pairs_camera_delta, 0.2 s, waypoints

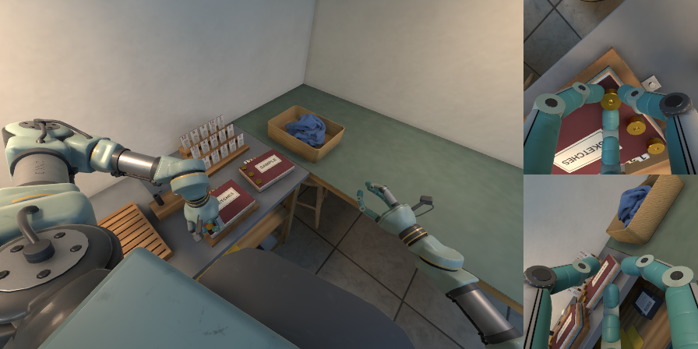R 333 48 632, -39 -68 63, 10 64 76, 26, tips 0 -21 146, 18 10 146, -18 11 146. L -163 162 629, 0 66 75, -80 45 -40, 17, tips 0 17 146, 14 -8 147, -14 -8 146. Base. Head 28 48. Camera 647, 0 -66 -75

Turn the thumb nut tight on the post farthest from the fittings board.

R: position x=+0 y=+0 z=+0 grip=+1 thumb thumb_x=+0 thumb_y=-1 thumb_z=-1 index index_x=+0 index_y=+0 index_z=+0 middle middle_x=+0 middle_y=+0 middle_z=+0 | L: position x=+0 y=+0 z=+1 rotation rx=-0.1 ry=-15.4 rz=-17.4 grip=+3 thumb thumb_x=+0 thumb_y=+3 thumb_z=+0 index index_x=+1 index_y=-2 index_z=+0 middle middle_x=-2 middle_y=-1 middle_z=+0 | base forward=+0 left=+0 turn_left=+0.0 | head pan=-0.1 tilt=+0.0
